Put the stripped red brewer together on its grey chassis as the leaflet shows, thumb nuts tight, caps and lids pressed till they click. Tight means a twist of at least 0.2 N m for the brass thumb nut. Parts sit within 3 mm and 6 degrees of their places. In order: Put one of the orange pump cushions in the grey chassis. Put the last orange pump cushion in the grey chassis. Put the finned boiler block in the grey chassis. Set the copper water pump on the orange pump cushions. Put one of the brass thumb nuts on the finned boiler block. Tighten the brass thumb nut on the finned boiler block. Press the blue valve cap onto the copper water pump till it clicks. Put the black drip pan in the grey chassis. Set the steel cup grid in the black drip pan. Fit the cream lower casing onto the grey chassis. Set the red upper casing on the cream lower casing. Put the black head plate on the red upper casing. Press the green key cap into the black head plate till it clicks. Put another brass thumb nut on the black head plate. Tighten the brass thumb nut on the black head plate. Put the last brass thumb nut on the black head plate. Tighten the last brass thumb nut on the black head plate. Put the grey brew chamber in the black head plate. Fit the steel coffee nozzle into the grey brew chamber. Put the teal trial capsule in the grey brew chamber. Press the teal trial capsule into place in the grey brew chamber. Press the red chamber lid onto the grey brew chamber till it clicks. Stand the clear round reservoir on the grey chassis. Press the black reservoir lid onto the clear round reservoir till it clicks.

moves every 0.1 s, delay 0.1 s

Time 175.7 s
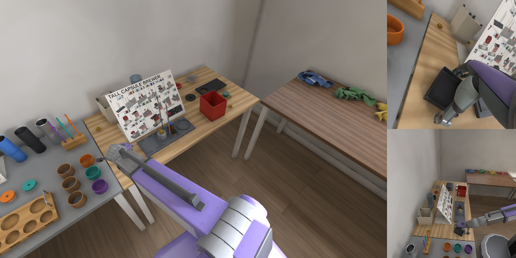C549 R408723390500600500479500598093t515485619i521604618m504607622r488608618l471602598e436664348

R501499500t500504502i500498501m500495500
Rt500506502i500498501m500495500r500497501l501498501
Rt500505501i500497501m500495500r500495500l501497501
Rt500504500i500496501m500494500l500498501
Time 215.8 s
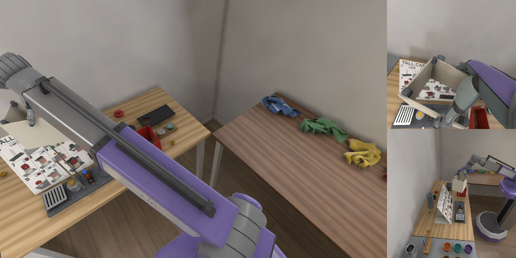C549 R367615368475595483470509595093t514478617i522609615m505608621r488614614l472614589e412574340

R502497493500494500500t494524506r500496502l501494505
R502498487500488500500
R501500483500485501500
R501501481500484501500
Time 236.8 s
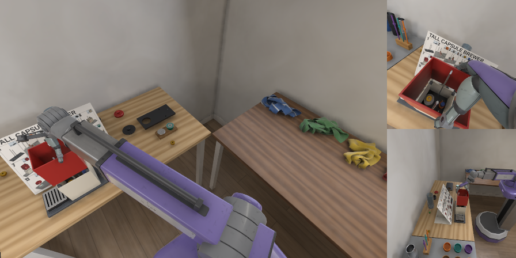C549 R368656355482595475438510578093t512479617i521611614m504609621r488615613l471615588e418610336

hold
Rt499525506l499498502
R501498500
hold
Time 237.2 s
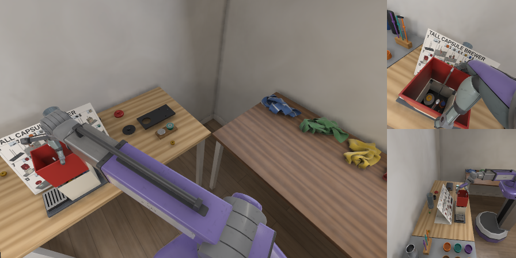C549 R368658355482595475438509578093t513479617i521611614m504609621r488615613l471615588e418611336

R501500500
R501501501499501499500
R501502501
R501502500
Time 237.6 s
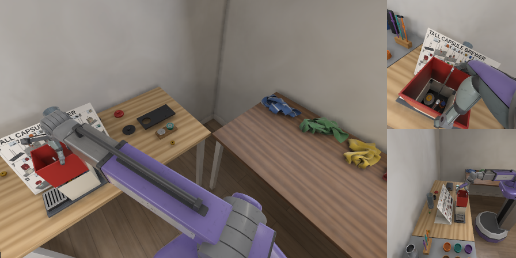C549 R367659356483595474439510579093t513480617i521611614m504609621r488615613l470615588e418612336

R502502500
R502502500t497524506r500497502l501498502
R502502500
R501502499
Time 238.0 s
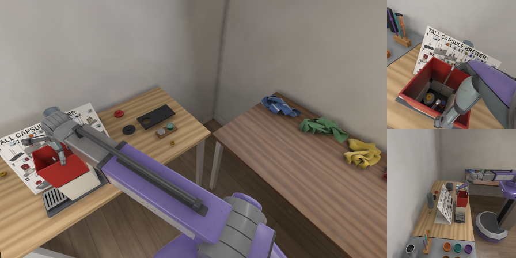C549 R368661356483595474439511579093t513480617i521611614m504609621r488616613l471615588e418613336

R501502499t498523506r500494503l501497503
R502502500
hold
Rm500486502l501495504
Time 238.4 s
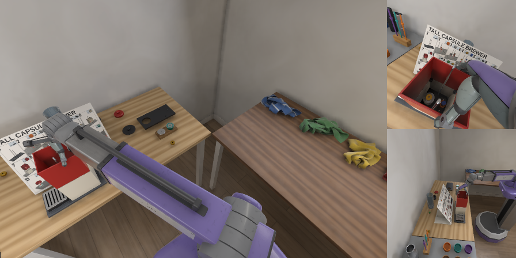C549 R368663356483595475439510579093t513480617i521611614m504608621r488615613l471615588e418615336

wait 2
R501499499t498511504i500492503m500493502r500497501l500499501
R501498499500500500500t499500500i501500500m501500500r500501500
Rt500499500i500501500m500501500
R502497500t499499499i500500499m500500499r500501499l500501500
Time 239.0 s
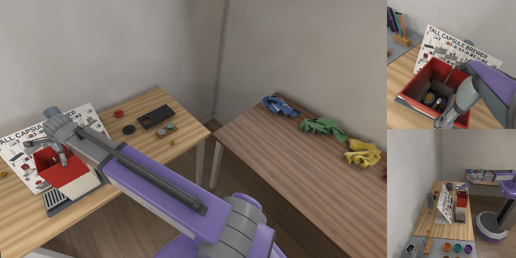C549 R367663356483595475439510578093t514479617i522612614m504609621r488616613l471615588e418615336

R502496500t498499499i500499500m500500499l500501499
R501494500t499499499i500500499m500501499r500500499l500502498
R501485500t500495498i500505497m500505497r500505496l499504495
R503476503t501493492i500509493m500512491r500509493l498505494
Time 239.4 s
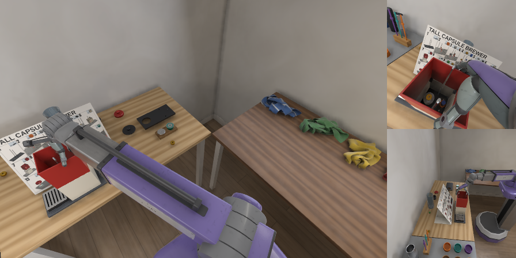C549 R368662356483595475439510579093t513477616i522613613m504611619r488617611l471616587e418614336

R511475515t502491493i500510492m500513490r500509493l498505494
R520481529502500499500t503493494i499506495m500510492r500506495l499504495
R526495539503500498500t506495495r500502498l499502497
R528507542503500498500t502500499r500500501l500500499
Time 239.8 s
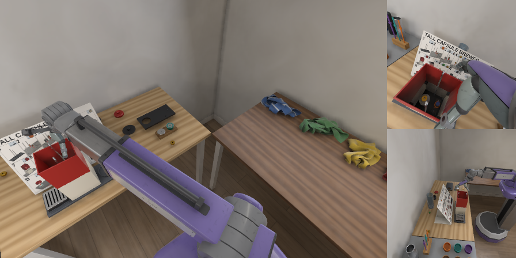C549 R371653362484596476439510579093t513468610i522624605m504625609r488627604l469622579e421606341

R528516542503500498500r500499502l500499502
R528520541503500498500l501498502
R528522541503500498500l501498503
R528522540503500498500
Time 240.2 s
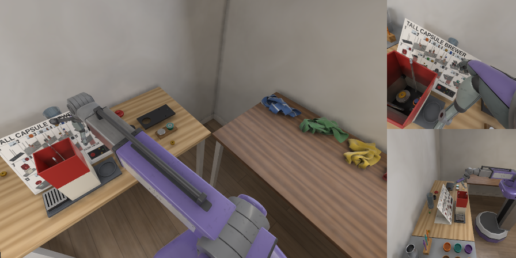C549 R384660382487597480439508579093t515468609i521624605m504626608r488627605l469621580e431613358

R528522540503500498500l500499502
R527522540503500498500
R527522540503500498500
R527523540503500498500
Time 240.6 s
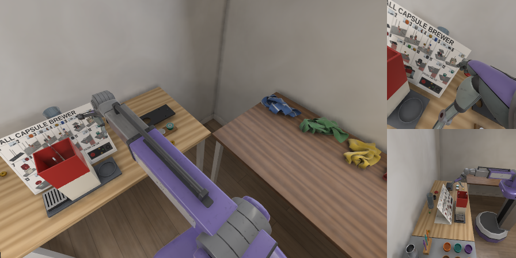C549 R396670399490598483439507579093t515468609i521624605m504626608r488627605l469620582e439621371

R527522539504500498500
R528522540504500498500
R527522539503500499500
R527523539503500499500
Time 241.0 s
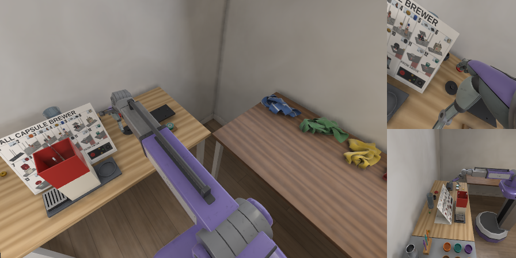C549 R407680417492599487439505579093t515468609i521624605m504626608r488627605l469620583e447630385

R527522540503500498500
R527522540503500498500
R527522540504500498500
R527522539504500498500
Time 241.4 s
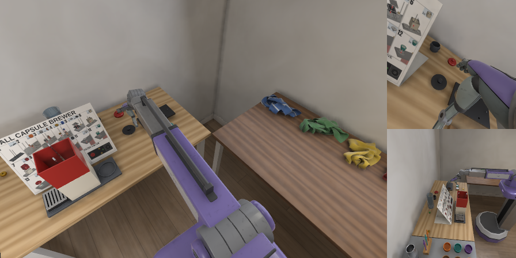C549 R418690434495599491438504579093t515468609i521624605m504626608r488627605l469620583e455638399

R527522539503500498500
R527522539503500498500
R527523540504500498500
R526522539504500498500
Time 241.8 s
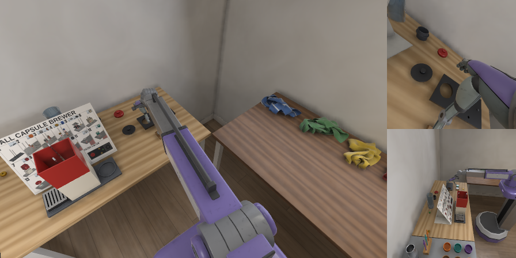C549 R430701451497600495438502579093t515468609i521624605m504626608r488627605l469620583e463647413

R525520536503500498500
R523519531
R515519521502500499500
R508518511
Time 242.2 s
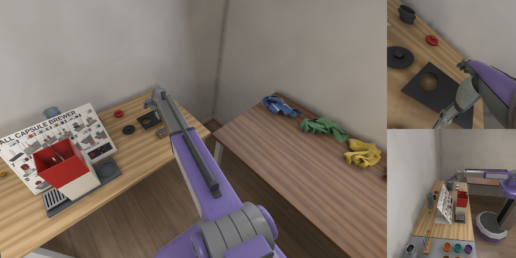C549 R440710466500600498438501578093t515468609i521624605m504626608r488627605l469620583e469656425

R503510503
hold
hold
R500499499
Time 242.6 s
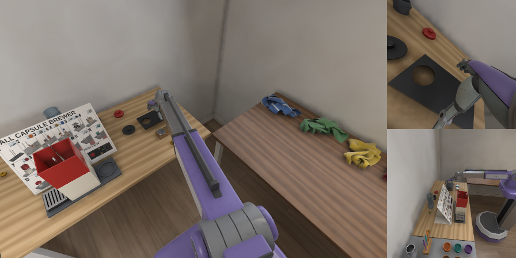C549 R441714468500600499438501578093t515468609i521624605m504626608r488627605l469620583e470658426

hold
hold
hold
R500499499
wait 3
R500507500501500500500t500503501i500497502m500497503r500494504l501497504
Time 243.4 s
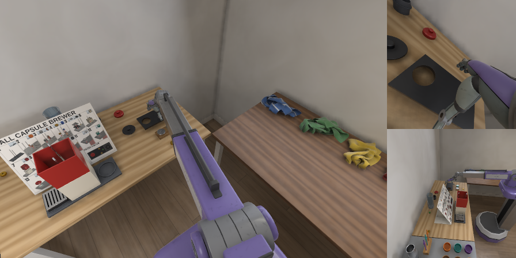C549 R441714468500600499438501579093t515468609i521624605m504626608r488627605l469620583e469658425

R499515501t500504503i500496504m500495504r500493505l502496505
R499517501t500504504m500495504r500494505l502496505
R500513500t500504504i500496503m500495504r500495504l501495505
R500508499t500505504i500494504m500495504r500495504l501495505
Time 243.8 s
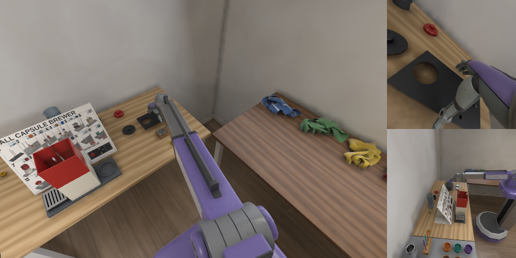C549 R440721468500600500438500578093t515473613i521620609m504621613r488619611l471614588e469664426

R500504499m500495504r500494504l500495504
R501502499t500503501i501496503m500495503r500494504l500496504
Rt500502500i501496503m500495503r500493504l500495504
Rt500502500i500496503m500495503r500498501l500495504
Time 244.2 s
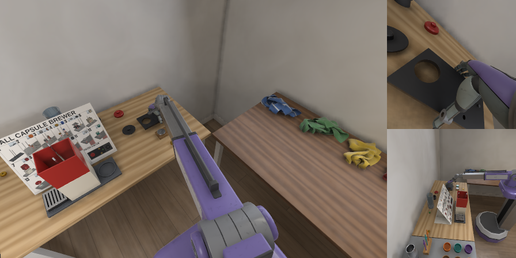C549 R440722468500600500438500578093t515478616i521614612m504615617r488614615l472609593e469666426

R501499499500501500500t500503501i500496503m500496503l500496503
Rt500504502i500495503m500496503l500495503
R500499499500500500500t500505502i500500499m500495503l500494504
Rt501507502i500495502m500498500r500498501l500498501
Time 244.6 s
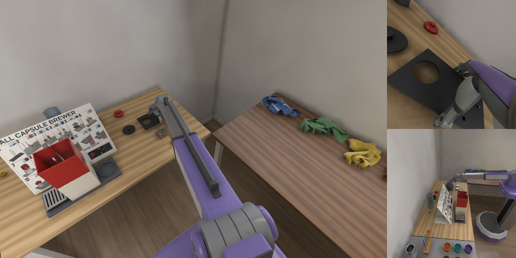C549 R440722468500600500439500579093t514481617i521611615m504610621r488612616l472602598e469666426

Rt501521505i499487505m500494501r500496502
Rt501535505i499479506m500488501r500494502
Rt502540504i499477506m500486502r500493503
R501500500t502541504i500475506m500485503l500499500
Rt501542503l500499501
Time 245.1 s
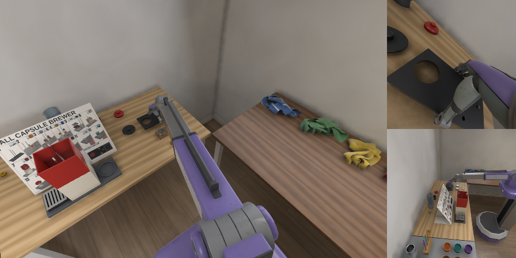C549 R440722468500600500438500579093t515484619i521610616m504609620r488611617l472601598e468665426

Rt500542503r500493502
Rr500493503
Rt500531504i500482505m500489502r500495502
Rt500510503i500494503m500496501r500498501
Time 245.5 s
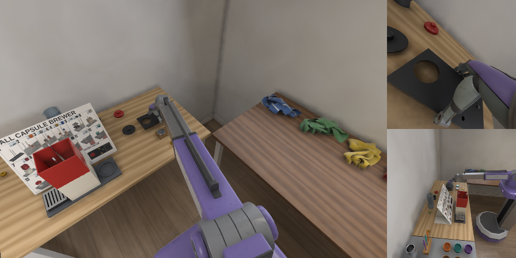C549 R440722468500600500438500579093t516484619i521610616m504609621r488611617l472600599e468665426

Rt500500499i500500499m500500499r500500499l500501500
Rt500499499i500500499m500500499r500501500l500501499
Rt498499499m500500499r500501500l500502498
Ri500501500m500501500r500501499
Rt499498499i500503499m500503499r500504497l500503498
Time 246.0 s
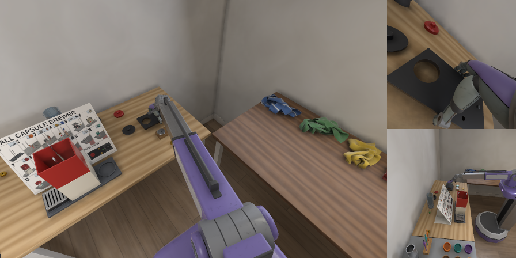C549 R440722468500600500438500579093t516481618i521612614m504611620r488613616l472602598e468666426

Rt501494496i500506496m500507495r500505496l501505496
Rt503493496i500504497l500509493
Rt499497498i500501498m500503497r500502498l499508494
Ri500499500l499505496
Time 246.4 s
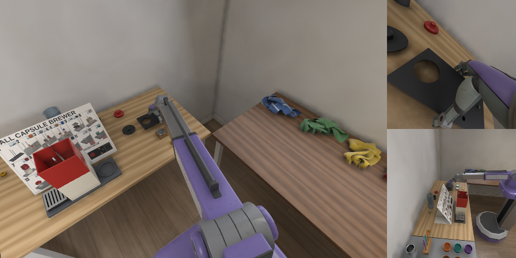C549 R440722468500600500438500579093t517478616i521617611m504617616r488617612l473608594e468666426

Rt500501500
hold
Rt501502501i500499501m500499501r500499501l500498501
Rt501505502i500496503m500496503r500496503l500495504
Ri500495503m500496503r500495503
Rt501504502i500495503m500495503r500495503l500495504
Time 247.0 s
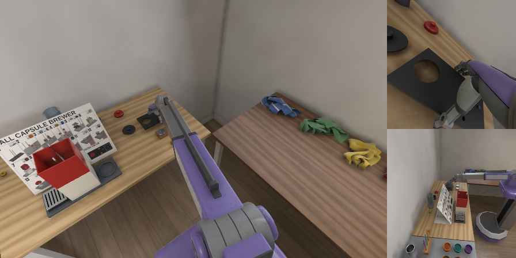C549 R440722468500600500438500579093t515480616i521614613m504615617r488616613l472609593e468666426

Rt500498499i500495503m500495503r500495503l500495504
Ri500501500m500495503l500495504
Ri500501499m500496503l500496503
Ri500499500m500499500r499500500
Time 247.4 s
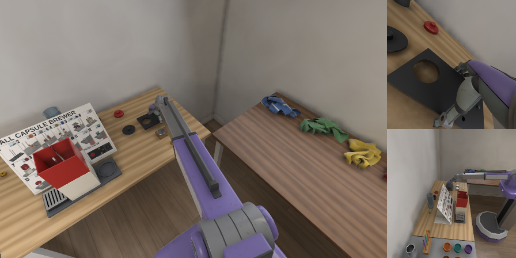C549 R440722468500600500438500579093t515478616i521612615m504610620r488611616l472603597e468666426

Rt501514505i500490504m500496500r500498501
Rt502530508i499483506m500492501r500496502
Rt503541507i499478506m500487502r500494502
Rt502539505r500493503
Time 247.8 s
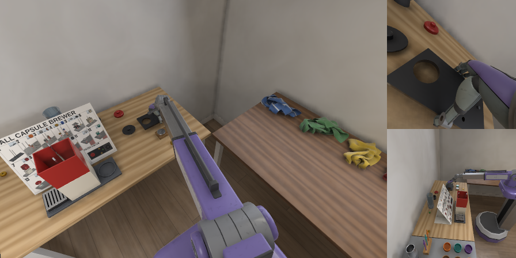C549 R440722468500600500438500579093t515482618i521610616m504609620r487611617l472602598e468666426

Rt501541504i500476506m500485503l500498501
Rt500541504
Rr501492503
hold
hold
Rt499540503
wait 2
Rt498539503m501484502r500491503
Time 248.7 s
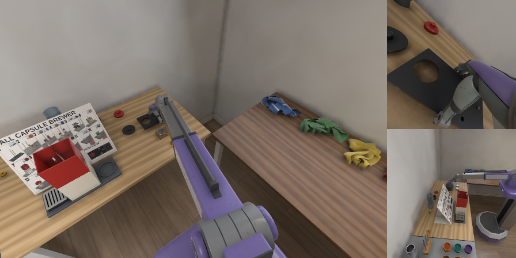C549 R440722468500600500438500579093t516483619i521610616m504608621r487610617l472600599e469665426

hold
hold
Rt497538503r501491503
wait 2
R499491499
R498482497t496538502
R492473488
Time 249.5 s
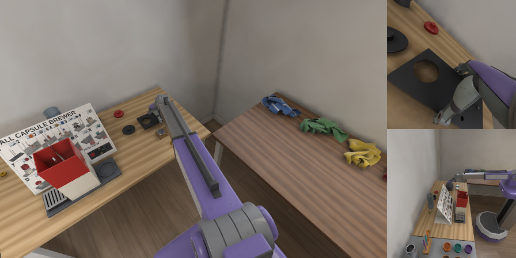C549 R440721468500600500438501579093t516484620i521610616m504609621r488610617l472600599e468664426

R485468478
R479466470t495536502m501482502r501490504
R476464466
R476464466500499500500i500474506r500488504
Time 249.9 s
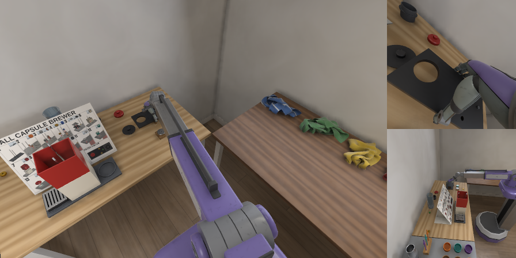C549 R434709460500600500438500579093t516484620i521610616m504609621r488611617l472600599e464654417

R475464466t494535502r500487505
R475465466
R475464465
R475464465r501485505
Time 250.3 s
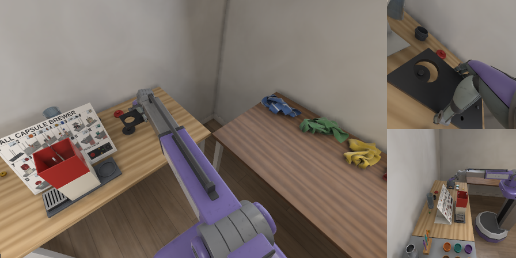C549 R422693444500600500438500578093t515484620i522610616m504609621r487611617l472600599e453638400

R476464466
R476464466
R475464465
R475464466
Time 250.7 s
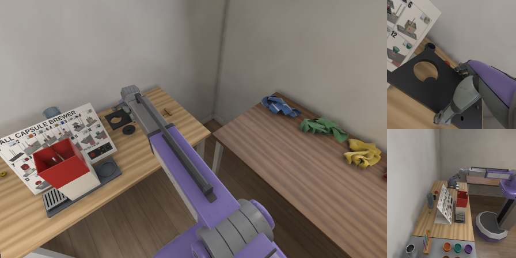C549 R411678429500600501438500578093t515484620i522610616m505609621r488610618l472600599e444625387

R476464466t494534502m500481503
R476465465500499500500
R476465465
R475464465
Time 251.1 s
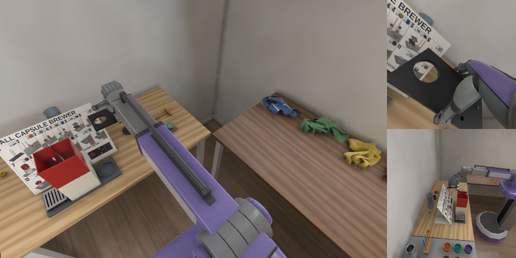C549 R401665417501600501438500578093t515484620i522610616m504609621r488610618l472600599e438616378

R475465465
R474468463
R474471462t494533502m501481502
R472476461499499501500
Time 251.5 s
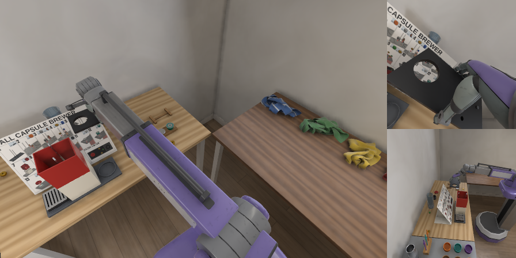C549 R388650400501600501438500578093t515484620i522610616m504609622r488610618l472600599e426602361

R471481459
R470486457
R470490457
R469494456500499500500
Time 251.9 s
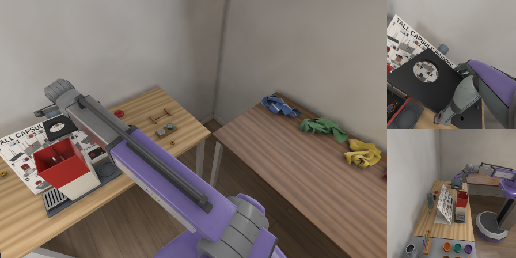C549 R377644384500600500437500578093t515484620i522610616m505609622r488610618l472600599e418598350

R469496456
R470498457
R470499457
R471501459
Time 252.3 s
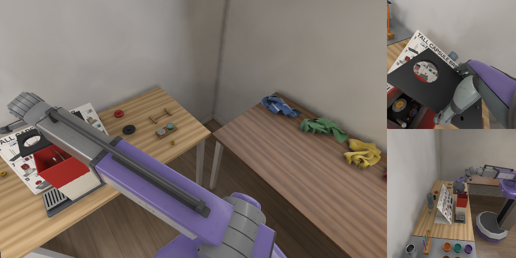C549 R361643364500600501437500577093t515484620i522610616m505609622r488610618l472600599e403597331

R475503464499499500500
R484508476
R491512486
R497508494
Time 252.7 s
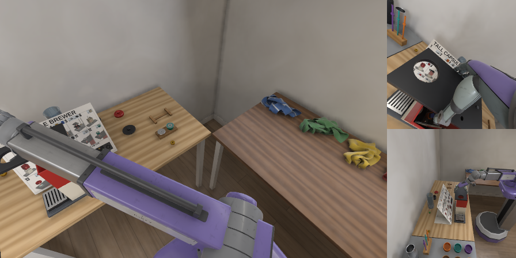C549 R352646351501600500436500577093t515484620i522610616m505609622r488610618l472600599e395600323

Rt494532502i500473506m500480502r500484505
R502498500
hold
hold
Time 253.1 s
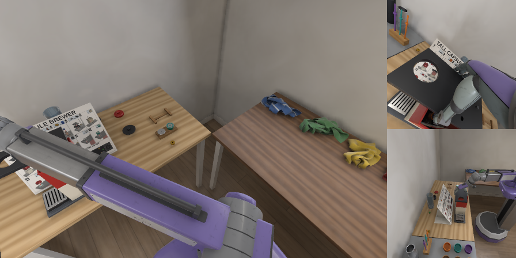C549 R351648350500600500436500577093t515483620i522610616m504608622r487610618l472600599e395601322

hold
hold
R503497501
hold
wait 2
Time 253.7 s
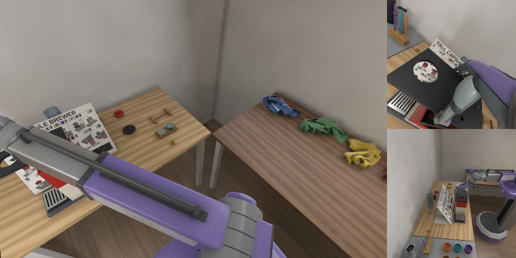C549 R351647350500600500436500577093t515483620i522610616m504608622r487610618l472600599e395601322

R505499495
R509499491501501500500
R510499489501501499500
R509500489
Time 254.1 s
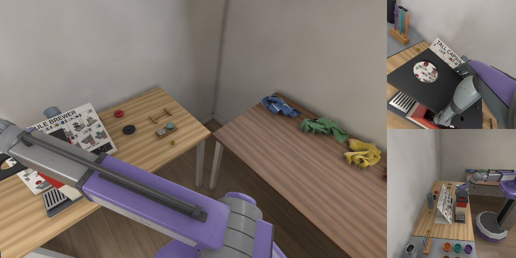C549 R353648348500600501436500577093t515483620i522610616m504608622r487610618l472600599e397601320

R506502493
R504504497
R502504500t495532503m501479503r501484505
R501503500
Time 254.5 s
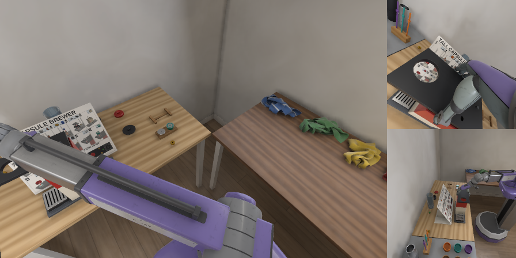C549 R355650345501600501436500577093t515483620i522610616m504608622r487610618l472600599e399603318

R501502500
R501502500
hold
hold
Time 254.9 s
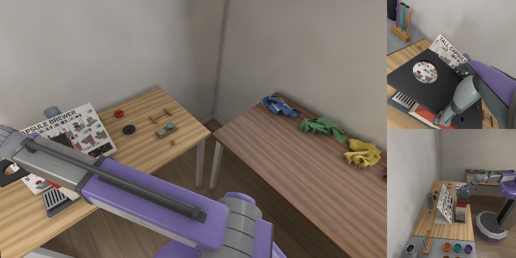C549 R355652345501600501436500577093t515482619i522608617m505607622r488609618l472600599e399605318

hold
R502499499
R502500498
R501501499
R501502499
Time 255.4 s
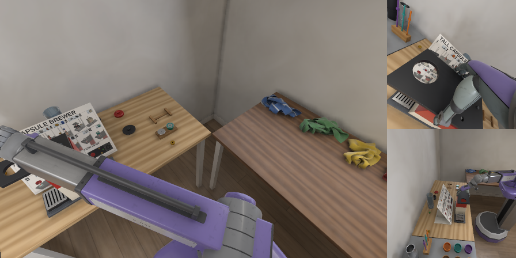C549 R355652345501600501436500577093t515482619i522608617m505607622r488609618l472600599e399605318

R502503499
R502504499
R502504499t497533503i499475505m500481502r501486504
R502504499
